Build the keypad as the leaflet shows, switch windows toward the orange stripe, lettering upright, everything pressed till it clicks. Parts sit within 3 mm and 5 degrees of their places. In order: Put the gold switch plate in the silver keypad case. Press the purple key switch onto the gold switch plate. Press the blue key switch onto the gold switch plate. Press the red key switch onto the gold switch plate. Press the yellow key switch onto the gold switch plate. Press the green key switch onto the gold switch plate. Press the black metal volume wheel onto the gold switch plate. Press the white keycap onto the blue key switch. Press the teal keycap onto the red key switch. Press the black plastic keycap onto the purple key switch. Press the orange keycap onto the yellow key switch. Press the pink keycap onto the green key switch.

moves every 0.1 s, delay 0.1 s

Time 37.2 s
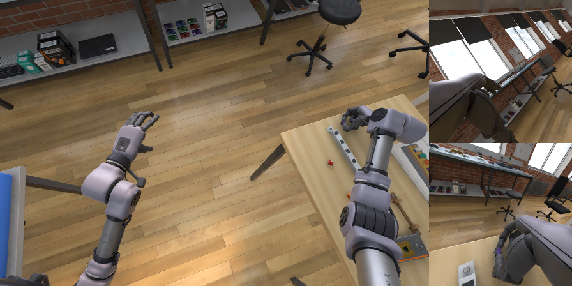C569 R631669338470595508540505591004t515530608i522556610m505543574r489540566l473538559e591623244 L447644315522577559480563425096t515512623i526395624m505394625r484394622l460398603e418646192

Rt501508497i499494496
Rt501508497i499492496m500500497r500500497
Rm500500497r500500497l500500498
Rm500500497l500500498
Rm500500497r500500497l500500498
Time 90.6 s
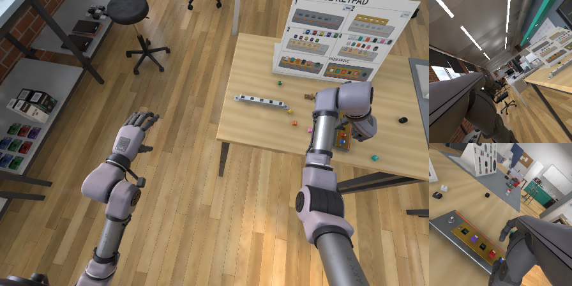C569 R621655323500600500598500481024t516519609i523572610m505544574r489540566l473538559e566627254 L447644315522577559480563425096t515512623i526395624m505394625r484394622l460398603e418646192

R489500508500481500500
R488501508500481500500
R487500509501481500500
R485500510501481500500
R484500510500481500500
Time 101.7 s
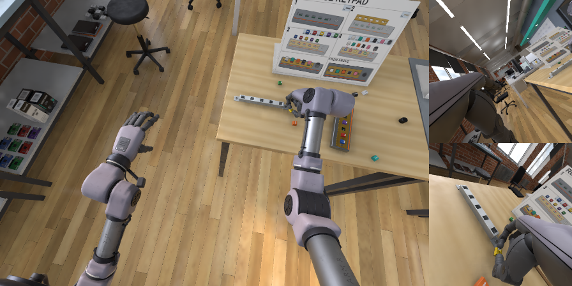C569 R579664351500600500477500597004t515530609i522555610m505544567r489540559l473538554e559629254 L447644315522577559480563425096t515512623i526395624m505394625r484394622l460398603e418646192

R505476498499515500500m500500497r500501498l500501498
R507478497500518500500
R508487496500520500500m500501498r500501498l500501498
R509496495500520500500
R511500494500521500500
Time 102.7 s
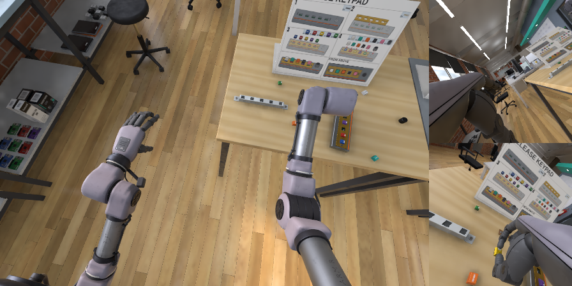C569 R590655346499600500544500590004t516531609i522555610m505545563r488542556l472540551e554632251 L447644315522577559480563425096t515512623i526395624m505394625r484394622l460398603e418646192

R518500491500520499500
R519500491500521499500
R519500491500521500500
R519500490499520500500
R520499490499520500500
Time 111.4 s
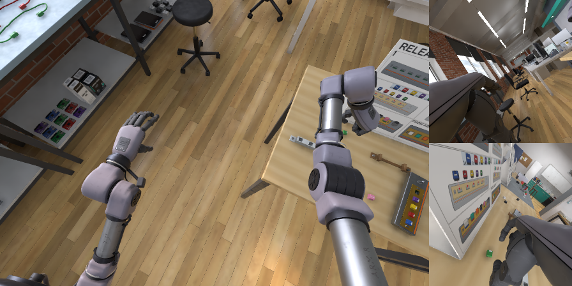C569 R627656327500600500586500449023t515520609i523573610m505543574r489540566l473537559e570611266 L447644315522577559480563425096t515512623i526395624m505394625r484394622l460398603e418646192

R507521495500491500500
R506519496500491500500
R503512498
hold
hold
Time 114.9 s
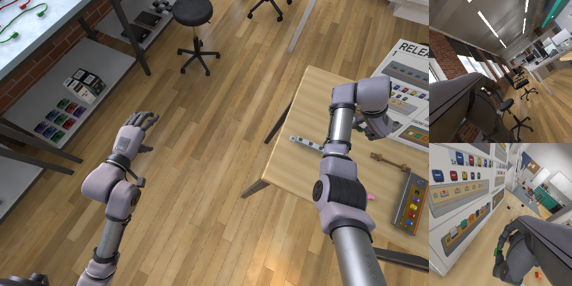C569 R635655322500600500590500457004t515531609i522555610m505545563r488543556l472540551e574617260 L447644315522577559480563425096t515512623i526395624m505394625r484394622l460398603e418646192

B500500499
B500500489
B500500473
B500500455
B500500441
B500500436
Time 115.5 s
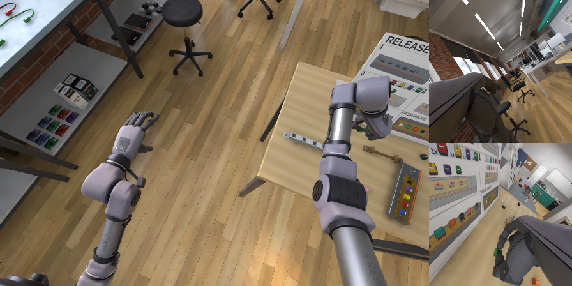C569 R635656322500600500590500457004t515531609i522555610m505545563r488543556l472540551e576617258 L447644315522577559480563425096t515512623i526395624m505394625r484394622l460398603e418646194

B500501440
B500501450
B500500467
hold
hold
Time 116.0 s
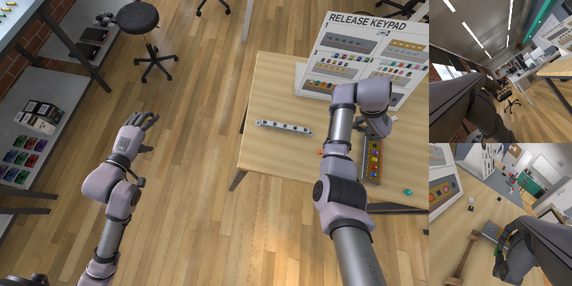C569 R635655322500600500590501457004t515531609i522555610m505545563r488543556l472540551e575617260 L447644315522577559480563425096t515512623i526395624m505394625r484394622l460398603e418646192

hold
hold
hold
R506500496500501500500
R511500493500502500500
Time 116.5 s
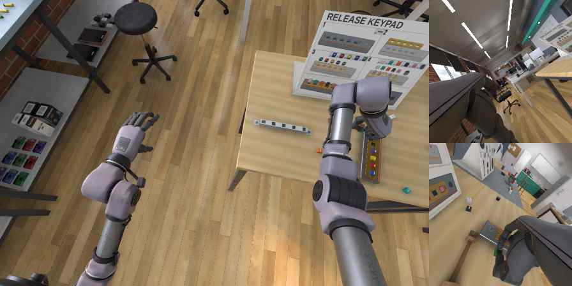C569 R635655322500600500590500457004t515531609i522555610m505545563r488543556l472540551e575617260 L447644315522577559480563425096t515512623i526395624m505394625r484394622l460398603e418646192

R518500487500503500500
R523501484500503500500
R527504482500503500500
R526507483500503500500
R521510486500503500500
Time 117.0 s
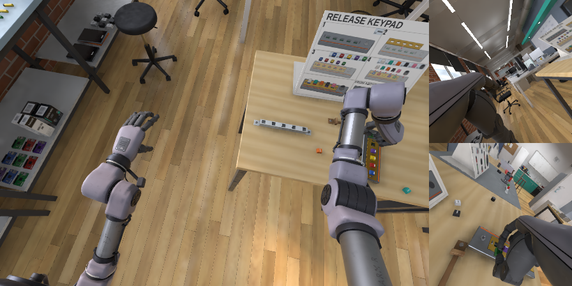C569 R646657315500600500588500453004t515531609i522555610m505545563r488543556l472540551e582617256 L447644315522577559480563425096t515512623i526395624m505394625r484394622l460398603e418646192

R515511489
R507508495500501500500
R503503498
hold
hold
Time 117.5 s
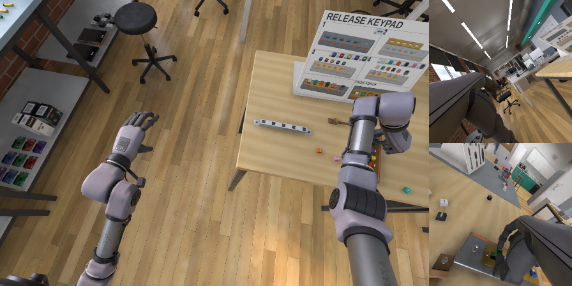C569 R651660311500600500587500450004t515531609i522555610m505545563r488543556l472540551e584617255 L447644315522577559480563425096t515512623i526395624m505394625r484394622l460398603e418646192

R500504500
R500508500
R500509500
R500507500
R500505500
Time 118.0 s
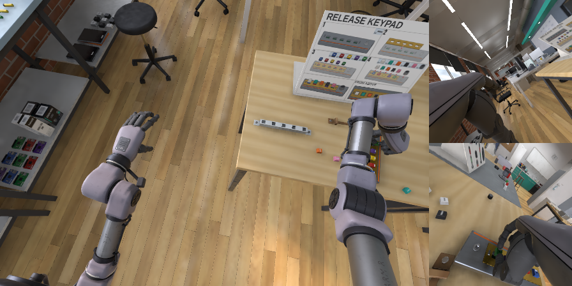C569 R651663311500600500587500450004t515531609i522555610m505545563r488543556l472540551e584617255 L447644315522577559480563425096t515512623i526395624m505394625r484394622l460398603e418646192

R500504500
R500503500
R499504500
hold
hold
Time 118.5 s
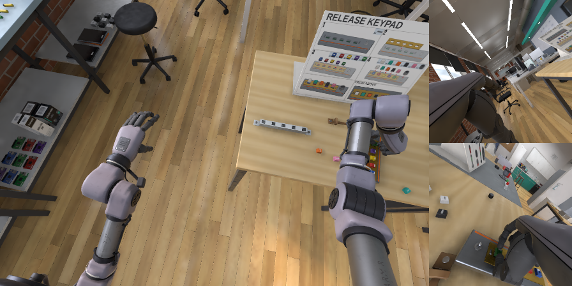C569 R651664311500600500587500450004t515531609i522554609m505545563r488543556l472540551e584618255 L447644315522577559480563425096t515512623i526395624m505394625r484394622l460398603e418646192

hold
R498503500
hold
R498502501
R499502501
R500502501
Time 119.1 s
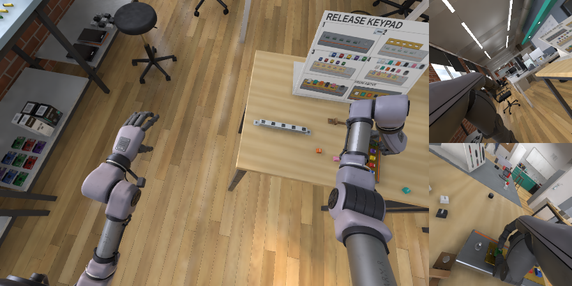C569 R651664311500600500587500450004t515531609i522555610m505545563r488543556l472540551e584617255 L447644315522577559480563425096t515512623i526395624m505394625r484394622l460398603e418646192

R501502500
R502500499
hold
R500500498
hold
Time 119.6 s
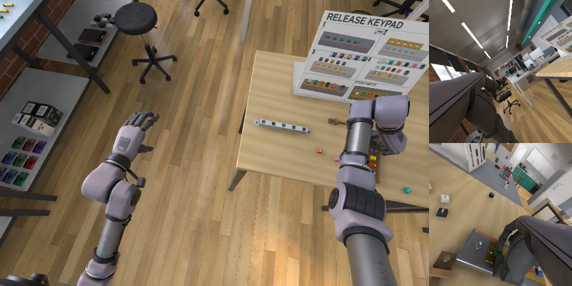C569 R651664311500600500587500450004t515531609i522554610m505545563r488543556l472540551e584618255 L447644315522577559480563425096t515512623i526395624m505394625r484394622l460398603e418646192

R499500498
R499500499
R499500500
R499500501
R500501500
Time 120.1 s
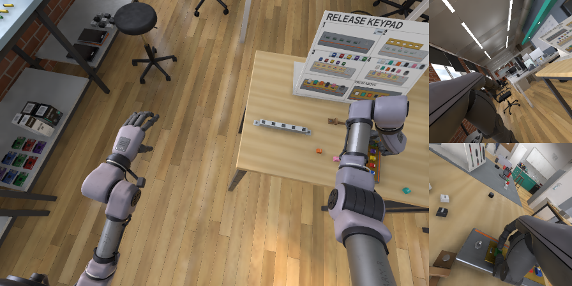C569 R651664311500600500587500450004t515531609i522554610m505545563r488543556l472540551e584618255 L447644315522577559480563425096t515512623i526395624m505394625r484394622l460398603e418646192

R501501500
hold
hold
R500503499
R499505499
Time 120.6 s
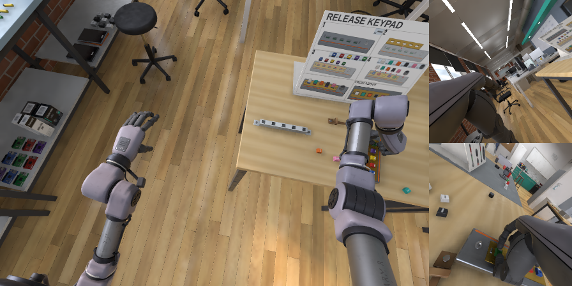C569 R651664311500600500587500450004t515531609i522554610m505545563r488543556l472540551e584618255 L447644315522577559480563425096t515512623i526395624m505394625r484394622l460398603e418646192

R499507499
R498508498
R498510498
R497511497
R497511497
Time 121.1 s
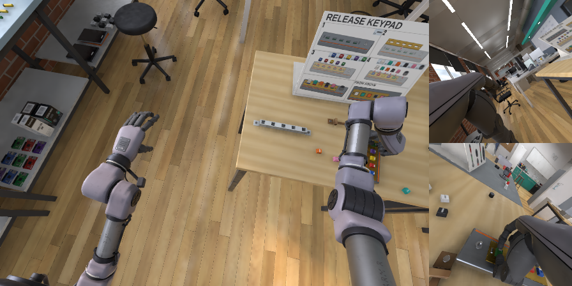C569 R651665311500600501587500450004t514530608i522554609m505545563r488543556l472540551e583618254 L447644315522577559480563425096t515512623i526395624m505394625r484394622l460398603e418646192

hold
R498508498
R498505498
R499503499
R499501499
hold
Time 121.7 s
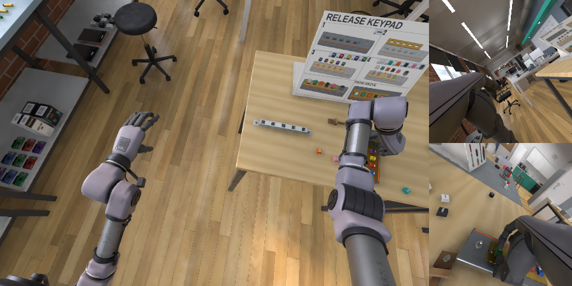C569 R651665311500600501587500450004t514531608i522554609m505545563r488543556l472540551e584618255 L447644315522577559480563425096t515512623i526395624m505394625r484394622l460398603e418646192

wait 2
R500501499t501505498i500495497
Rt500500499i500499500
R500500499t500499500i500501500
R500499499t500499500
R500496500t500499500i500502500
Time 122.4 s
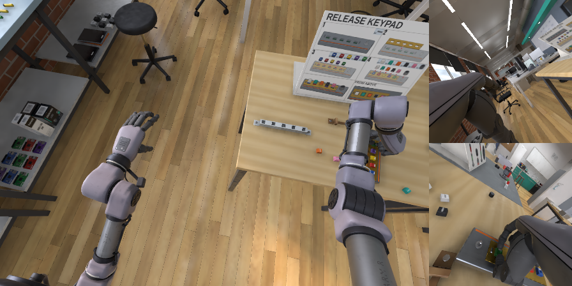C569 R651665311500600500587500450006t515530608i522555610m505545563r488543556l472540551e584618255 L447644315522577559480563425096t515512623i526395624m505394625r484394622l460398603e418646192

R500493500t500498500i500502500
R500489500t500495500i500506500m500499502r500499502l500499501
R500487500t500493501i501511500m500499505r500499505l500499504
R500483500t500491501i501513500m500498507r500499505l500499505
R500481500t501491501i501513500m500499507r500499505l500499505
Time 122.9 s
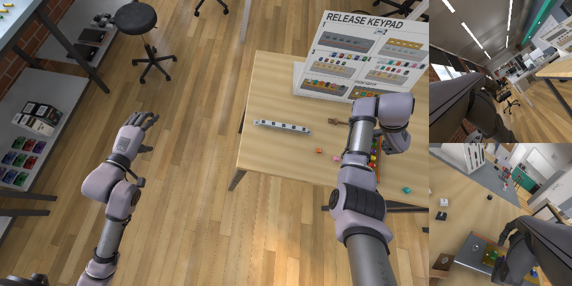C569 R651659311500600500587500450018t514522609i523566609m505544568r488542560l473539554e584617255 L447644315522577559480563425096t515512623i526395624m505394625r484394622l460398603e418646192

R500487500i501509500m500500506r500499505l500499504
Rt501498499r500499504l500499504
Rt500501499r500499503
Rm500500501r500499502
R500500501
Rt500501500
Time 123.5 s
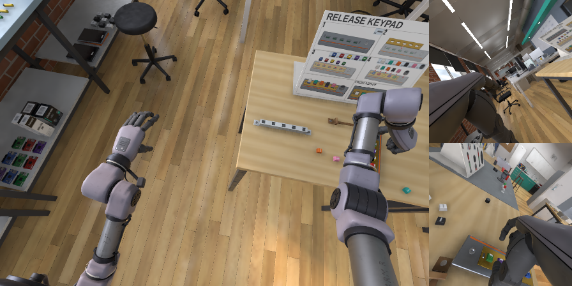C569 R651656311500600500587500450027t515518608i523575610m505544574r489540566l473538559e585617255 L447644315522577559480563425096t515512623i526395624m505394625r484394622l460398603e418646192

B499499501
B498496503
B495492506
B493487509
B490482513
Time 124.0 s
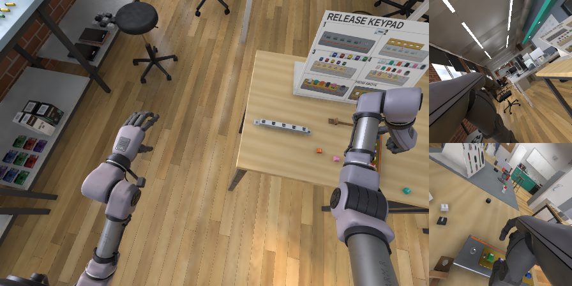C569 R651656311500600500587500450026t515518608i523575610m505543574r489540566l473538559e585617255 L447643315522577559480563425096t515512623i526395624m505394625r484394622l460398603e419646191

B487477516
B485473519
B482468522
B481465525
B478460528
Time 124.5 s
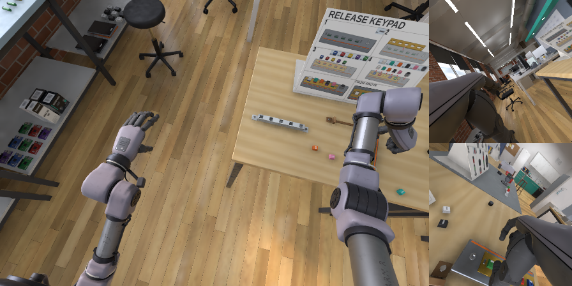C569 R651656311500600500587500450026t515518608i523575610m505543574r489540566l473538559e586617255 L447644315522577559480563425096t515512623i526395624m505394625r484394622l460398603e419646190

B476456531
B474452533
B473449536
B471445538
B470443540
